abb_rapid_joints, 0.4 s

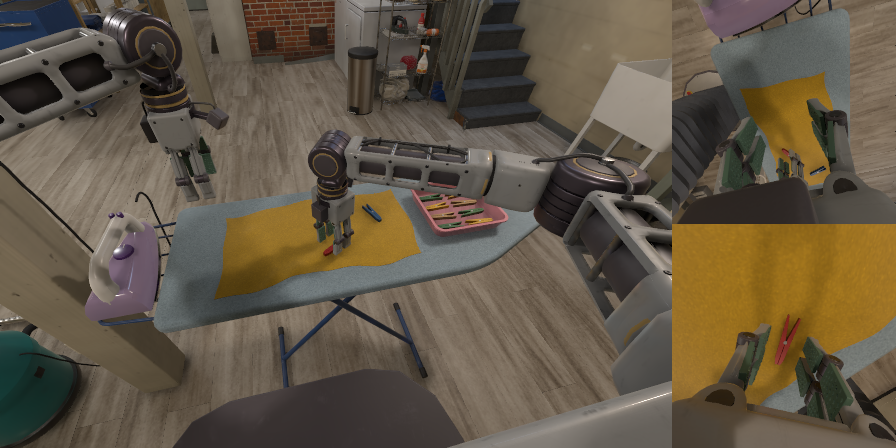R joints 79 37 -87 96 81 -88 118, 570 -116 920, -1 -1 -100, -85 -52 2, 45. L joints 100 36 -89 89 -82 97 -34, 607 138 1109, 1 0 -100, 100 5 1, 69. Torso joints 360. Camera 107 -18 1447, 69 -15 -71, -22 -98 0
T_ROB_R: MoveAbsJ [79.2,36.8,-87.3,96.1,81.3,-87.9,117.7], vmax, fine, tool0;
T_ROB_R: g_MoveTo 44.9;
T_ROB_L: MoveAbsJ [100.2,36.3,-88.8,89.3,-82.4,96.7,-33.8], vmax, fine, tool0;
T_ROB_L: g_MoveTo 68.8;
Set_torso [359.8];

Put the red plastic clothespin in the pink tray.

T_ROB_R: MoveAbsJ [77.6,36.3,-88.5,95.1,79.8,-85.7,117.2], vmax, fine, tool0;
T_ROB_R: g_MoveTo 44.6;
T_ROB_L: MoveAbsJ [100.2,36.3,-88.8,89.3,-82.4,96.6,-33.8], vmax, fine, tool0;
